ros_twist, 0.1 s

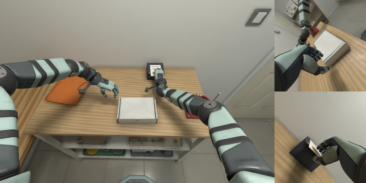R 758 -126 83, 65 -1 -76, 76 0 65, 25, tips 13 20 105, 17 58 105, 4 58 105, -11 59 102. L 546 146 138, -1 0 -100, -3 100 0, 35, tips 12 -16 104, 18 -63 105, 3 -63 105, -11 -63 102. Base. Head 0 52. Camera 132 1 701, 62 0 -79, 0 -100 0

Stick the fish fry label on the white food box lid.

right_twist: {linear: {x: 0.043, y: 0.002, z: 0.000}, angular: {x: 0.00, y: 0.00, z: 0.00}}
right_gripper: {position: 0.025}
right_thumb: {thumb_x: 0.000, thumb_y: 0.000, thumb_z: 0.000}
right_index: {index_x: 0.000, index_y: 0.000, index_z: 0.000}
right_middle: {middle_x: 0.000, middle_y: 0.000, middle_z: 0.000}
right_ring: {ring_x: 0.000, ring_y: 0.000, ring_z: 0.000}
left_twist: {linear: {x: 0.000, y: 0.000, z: 0.000}, angular: {x: 0.00, y: 0.00, z: 0.00}}
left_gripper: {position: 0.035}
left_thumb: {thumb_x: 0.000, thumb_y: 0.000, thumb_z: 0.000}
left_index: {index_x: 0.000, index_y: 0.000, index_z: 0.000}
left_middle: {middle_x: 0.000, middle_y: 0.000, middle_z: 0.000}
left_ring: {ring_x: 0.000, ring_y: 0.000, ring_z: 0.000}
cmd_vel: {linear: {x: 0.000, y: 0.000}, angular: {z: 0.00}}
head: {pan: 0.00, tilt: 0.00}
